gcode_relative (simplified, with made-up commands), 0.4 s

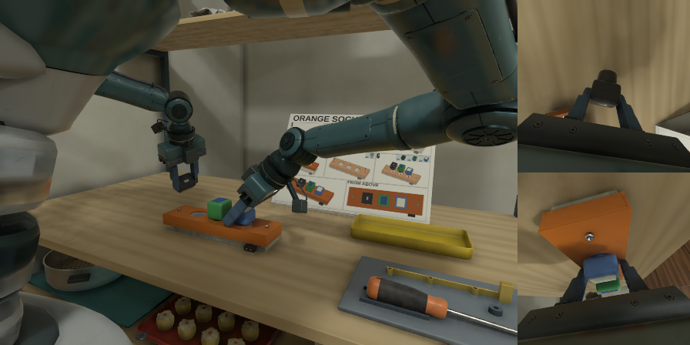R 474 -38 54, 14 64 -76, -98 21 0, 58. L 596 148 88, 32 12 -94, 81 -55 21, 45. Base. Camera -140 -244 281, 95 25 -20, 25 -97 1

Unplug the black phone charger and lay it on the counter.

T1 G91 G1 X0.0 Y0.0 Z0.0 A0.0 B0.0 C0.0 S58.2
T2 G91 G1 X40.5 Y34.7 Z-27.6 A25.5 B-5.6 C-5.4 S35.6
